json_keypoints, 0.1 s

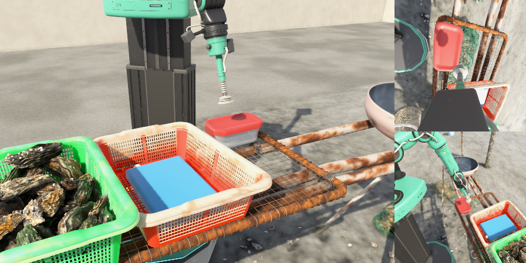R 318 387 146, 14 22 -96, 49 83 26, 40. Camera 1137 578 449, -86 -29 -42, -32 95 0
{"arm": {"points": [301.7, 360.0, 262.3, 303.3, 362.0, 138.6, 332.8, 411.8, 154.3]}}

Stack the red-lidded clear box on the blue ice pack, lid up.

{"arm": {"points": [268.7, 375.8, 250.8, 261.1, 373.1, 127.4, 291.3, 423.6, 139.0]}}
